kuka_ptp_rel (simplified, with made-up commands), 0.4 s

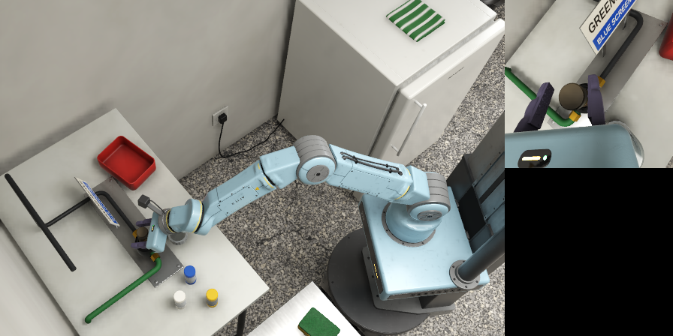R joints 8 55 21 69 96 -29 94, 856 -9 117, 80 -20 -57, -24 -97 1, 52. Torso joints 461. Base. Camera 707 643 1583, -11 -48 -87, -99 13 5

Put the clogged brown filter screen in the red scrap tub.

PTP_REL {A1 -0.76, A2 0.74, A3 -0.75, A4 -0.26, A5 -1.82, A6 0.24, A7 2.40}
